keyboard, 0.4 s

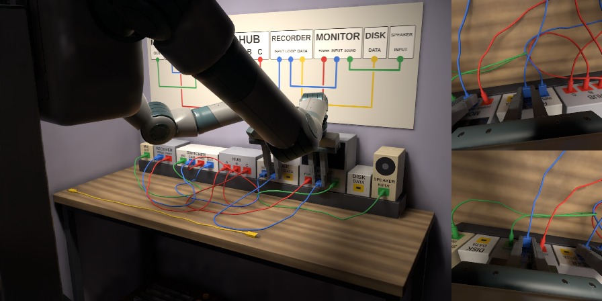R 284 431 1281, 14 97 21, -84 0 54, 20. L 150 430 1365, 13 97 21, -84 0 54, 20. Base. Camera 515, -1 24 97, 100 3 0

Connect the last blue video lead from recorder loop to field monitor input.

R> z15 L> a1 z15
